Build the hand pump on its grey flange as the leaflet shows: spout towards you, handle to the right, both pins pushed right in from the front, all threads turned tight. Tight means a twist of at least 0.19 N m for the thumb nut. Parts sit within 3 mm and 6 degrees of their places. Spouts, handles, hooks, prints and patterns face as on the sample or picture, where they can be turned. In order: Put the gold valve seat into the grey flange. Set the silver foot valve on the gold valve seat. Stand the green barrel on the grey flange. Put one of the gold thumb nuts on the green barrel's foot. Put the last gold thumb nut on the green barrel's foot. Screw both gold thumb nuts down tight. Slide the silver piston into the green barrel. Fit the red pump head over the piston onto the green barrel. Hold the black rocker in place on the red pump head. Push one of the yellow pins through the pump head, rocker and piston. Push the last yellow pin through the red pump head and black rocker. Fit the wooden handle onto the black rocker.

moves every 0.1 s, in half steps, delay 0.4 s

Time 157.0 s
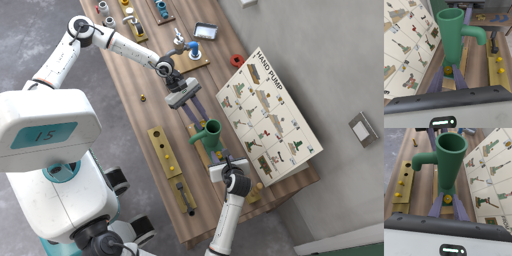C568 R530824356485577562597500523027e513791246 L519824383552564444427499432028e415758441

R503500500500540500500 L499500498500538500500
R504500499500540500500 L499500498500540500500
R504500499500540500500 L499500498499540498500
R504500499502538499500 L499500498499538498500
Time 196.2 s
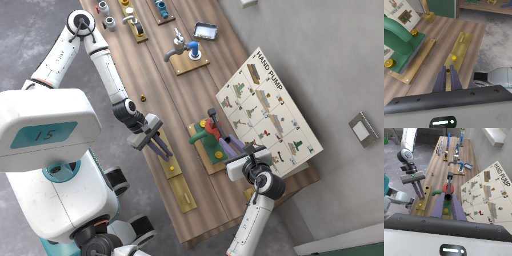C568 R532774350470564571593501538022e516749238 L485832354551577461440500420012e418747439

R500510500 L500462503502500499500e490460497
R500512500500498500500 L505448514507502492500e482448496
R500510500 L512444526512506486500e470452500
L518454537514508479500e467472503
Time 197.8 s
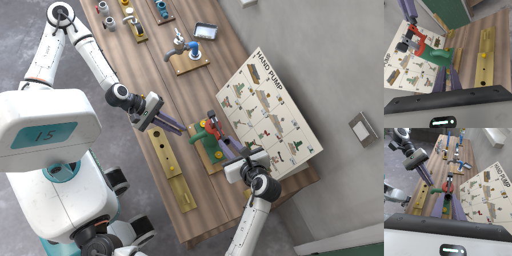C568 R532777350471564571592499539022e517750238 L500806372580555476443558442012e402746445

L509472488516508478500e486594505
L507474487514508479500e484622495
L506476488514506479500e482634483
L504476489514506479500e481634469
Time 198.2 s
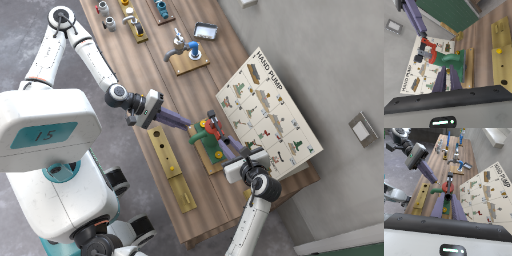C568 R532777350471564571592499539022e517750238 L504797372588542479453577456012e401757446

L503476488514506479500e482638453
L503476485516506478500e482642433
L503474485517506477500e481636416
L503472480519508473500e480626402
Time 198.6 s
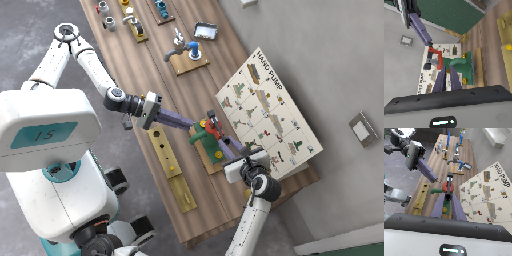C568 R532777350471564571592500539022e517750238 L506792369593530478464588468012e398784443

L502472476521508471500e482606401
L503476478519506473500e486576413
L505478476519506475500e491548436
L515482483515506481500e501528459
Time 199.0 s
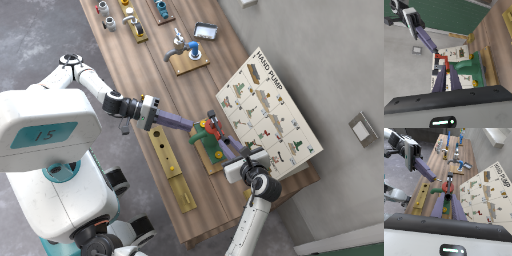C568 R532777350471564571592499539022e517750238 L506786366595518476477596482012e394812426

L524488495512504486500e512514476
L525494503e515506486
L522496506e514504489
L512498503e508502494
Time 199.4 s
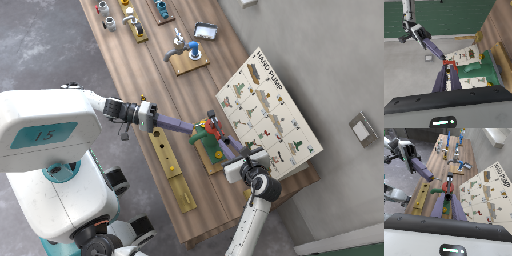C568 R532777350471564571592499539022e517750238 L507781361596503472496600497012e392824411

Le502502499
hold
hold
hold
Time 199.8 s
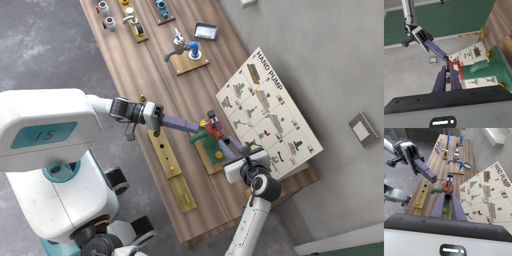C568 R532777350471564571592499539022e517750238 L513780362596500471500600500012e395825409

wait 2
L504500502e502502496
L508500504e504504492
R500500503 L510500507e504506489
L510500507e507506490
R501500502 L513502507e508502494
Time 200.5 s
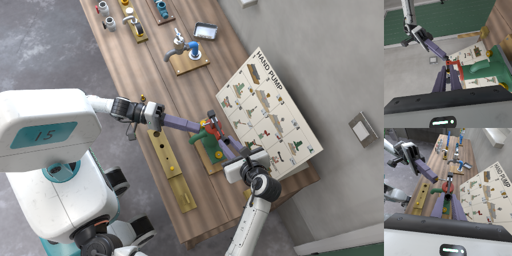C568 R532777350471564571592499539022e517750238 L513780362596500471500600500012e395826408

R503500500 L517502509e509500498
R503500500 L518502511e511496502
L520502513e512496503
Le508498501
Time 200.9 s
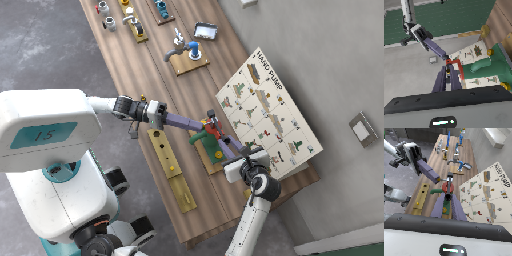C568 R532777351471564571592499538022e517750239 L515780363596500470500600500012e397826407

hold
L508502507
hold
hold
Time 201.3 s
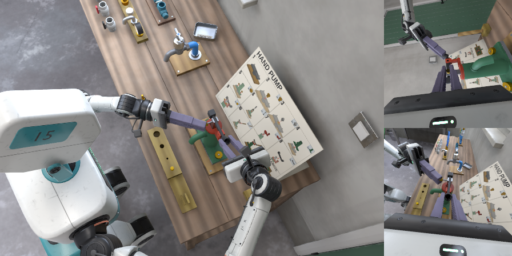C568 R532777351471564571592500539022e517750239 L517780364595500470500600500012e398826408

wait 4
R503500500
hold
hold
hold
L514502509
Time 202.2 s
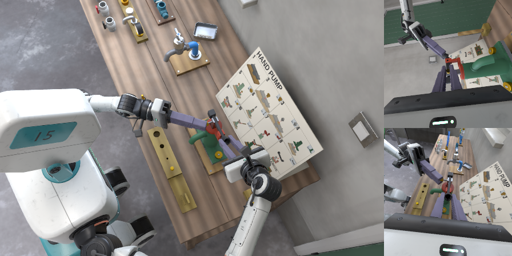C568 R532777351471564571592499539022e517750239 L518780364595500470500600500012e398825408

L524502512
L527502515
L525502513
hold
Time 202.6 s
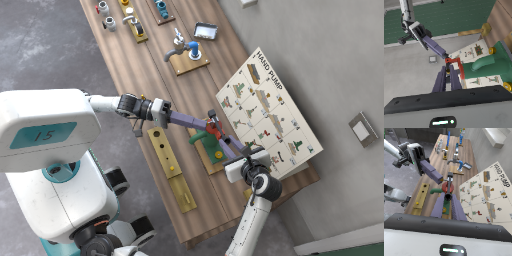C568 R533777351471564571592500539022e517750239 L518780364595500470500600500012e399825408

hold
L509502508
hold
hold
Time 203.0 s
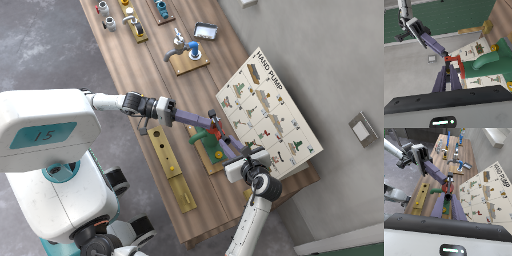C568 R533777351471564571592499539022e517750239 L522780365595500470500600500012e401824409

hold
hold
R499500498 L500500503
R496500498 L492500499500498500528
hold
hold
L496498498
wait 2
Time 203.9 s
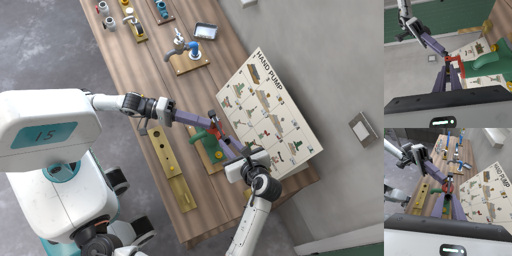C568 R532777351470564571592499539022e517750238 L521780365596500471500600500012e401825408

hold
hold
hold
hold
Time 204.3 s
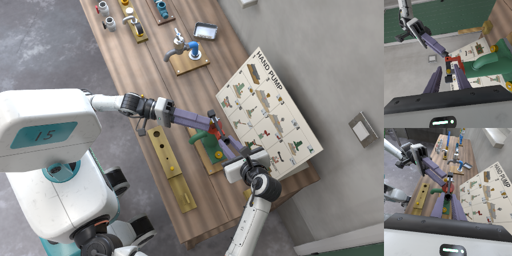C568 R532777351471564571592499539022e517750238 L520780365596500471500600500040e400825408

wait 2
L483500501
L466502501
L457506490494500509500
L459512476487500520500
L475516467484500525500
L488520464482500529500
L490524464480500530500
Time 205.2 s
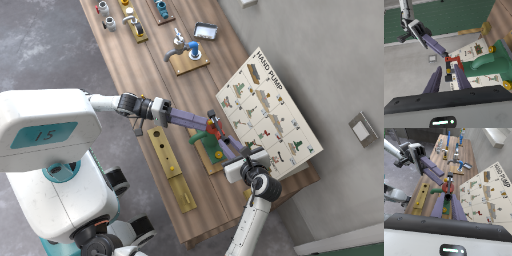C568 R532777351471564571592499539022e517750238 L516780365596501471499600500040e396826408

L487528467480500530500
L484530472480502530500
L480534477480502530500
L478538481480500530500
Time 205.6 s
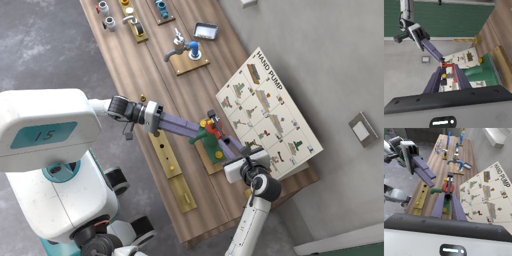C568 R532777351471564571592499539022e517750238 L510784358594516470480597487040e402828401

L474540482480500530500
L472542483482500529500
L472544483482502529500
L474544482480502530500
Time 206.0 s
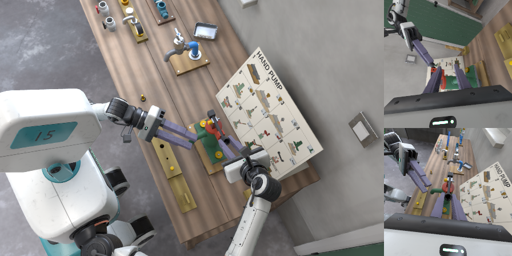C568 R532777351471564571592499539022e517750238 L506791352588532466458587473040e405829397

L474544482480500530500
L473546481480500530500e495510476
L473548481480500530500e492510476
L474546482480500530500e492506483
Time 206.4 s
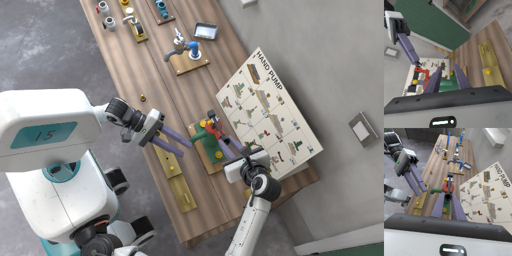C568 R532777351471564571592499539022e517750238 L500800348580545460440570461040e405830394

L475540487482500529500e495504486
L477534493482502529500e500502490
L478528501480502530500e504500495
L480520510480500530500e508496504
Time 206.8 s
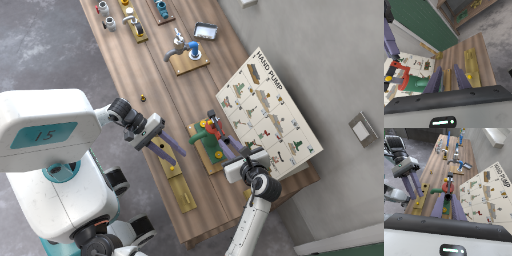C568 R532777351471564571592500539022e517750238 L494811344568555452427548452040e403832390

L482516516482500529500e509492521
L488522514485500527500e501490532
L493530508487500523500e496494521
L499532498491500514500
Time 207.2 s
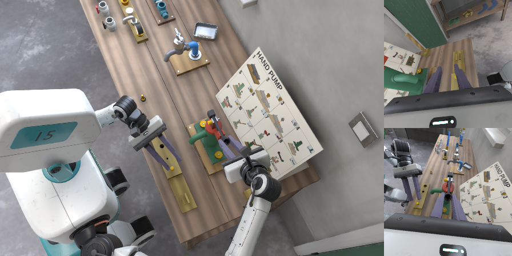C568 R532777351471564571592499539022e517750238 L489818343554561443418523447040e403832389

L504528495
L504516495
hold
L500500500500500500500
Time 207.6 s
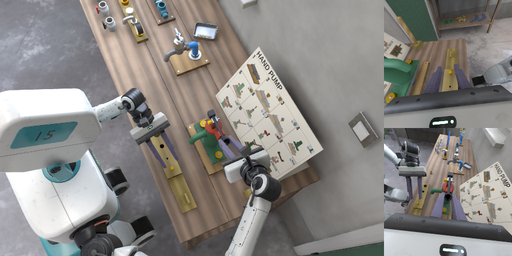C568 R532777351471564571592499539022e517750238 L487823346543563435416501446040e403831393

hold
hold
hold
hold
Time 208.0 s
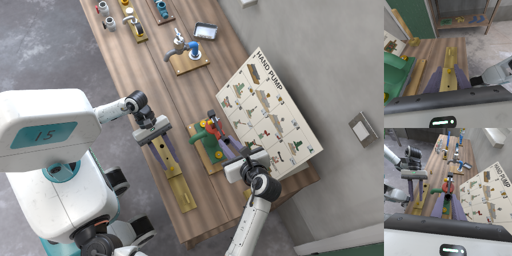C568 R532777351471564571592499539022e517750238 L488826345542563435416500446040e402831392

L502512493
L506524488503500500500
L506528488
L506524491
L504514495
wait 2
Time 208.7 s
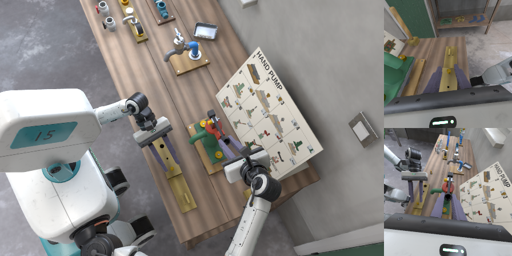C568 R532777351471564571592499539022e517750238 L489829343542564436416500446040e401832391

L500500500500500500460
hold
hold
hold
hold
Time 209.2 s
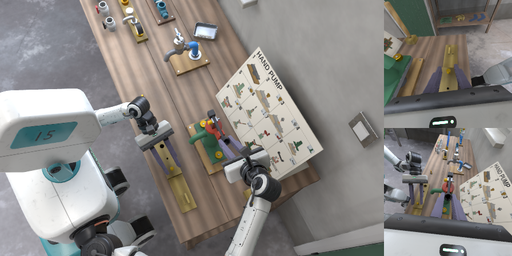C568 R532777351471564571592499539022e517750238 L489832342542564436416500446040e400832391

hold
hold
hold
L498480501
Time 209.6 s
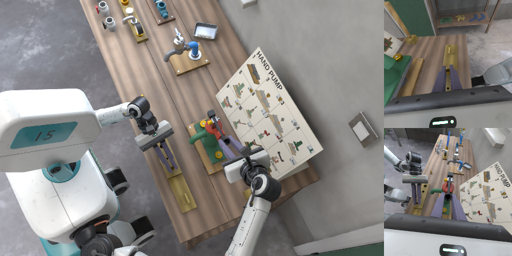C568 R532777351471564571592499539022e517750238 L489832342542564436416500446012e400832391

L501460502502500499500e523494500
L507444502506500491500e528492501
L510436503508500481500e528492507
L515444503511500474500e514494509
L519458505513500467500e498498507
L522466506513500465500e488502504
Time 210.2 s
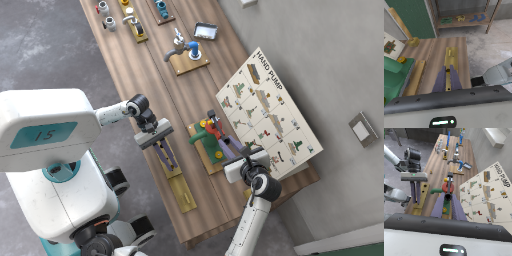C568 R532777351471564571592499539022e517750238 L490824343544564437416504446012e404831391

L521468504515498466500
L521468504515498466500
L519468505515500466500
L520466507515500466500
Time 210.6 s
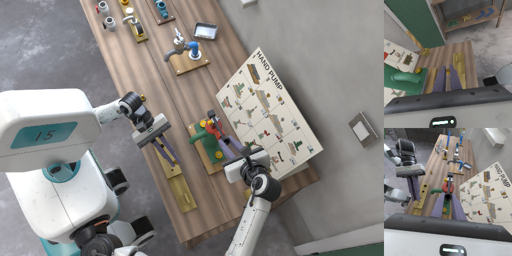C568 R532777351471564571592499539022e517750238 L494814344558558443420528447012e405830393

L519466505513500465500
L519466505515500463500e478506494
L519466505516498465500e481506495
L520466503515498466500e482504499
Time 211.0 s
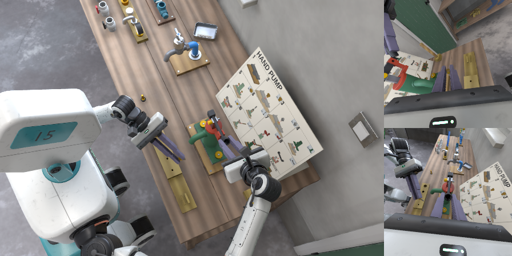C568 R532777351471564571592499539022e517750238 L498807345572548449430553451012e402831394

L518466504515500466500e481502502
L516464505515500466500
L516464505515500466500
L518466504515500466500
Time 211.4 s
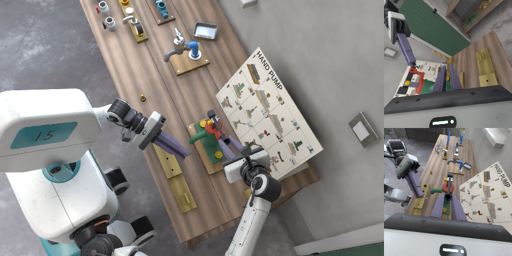C568 R532777351471564571592499539022e517750238 L502799346583533454448575459012e398832394

L517466502513500465500
L515464503513498465500
L515464503515498466500
L516466505516500468500
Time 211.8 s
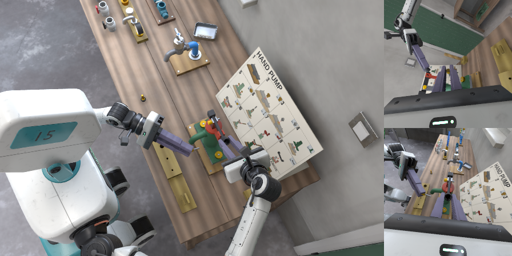C568 R532777351471564571592499539022e517750238 L506791347589515457469590468012e394832395

L519468505514500469500
L526476508509500476500
L531484511505500484500
L528490514504500492500
